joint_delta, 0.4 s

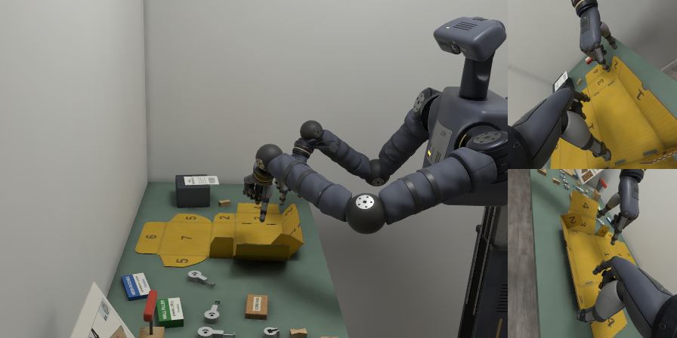R joints 19 28 -8 114 51 -91 -21, 491 -201 939, 1 0 -100, 67 74 1, 53, tips 15 0 124, 15 93 125, 6 43 74, -10 40 66, -21 39 60. L joints 66 15 -62 72 79 -69 -40, 597 -31 971, 10 1 -99, -8 100 0, 72, tips 15 12 123, 15 -106 124, 6 -44 74, -10 -40 66, -21 -39 60. Torso joints 739. Base. Camera 678 1526 1678, -4 -94 -35, -100 2 4

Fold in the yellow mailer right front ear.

R353524595633434512621499t500501500i500500500m500500500r500500500l500500499 L462494491476485535467499t500500500i500500500m500500500r500500500l500500500 B500500500
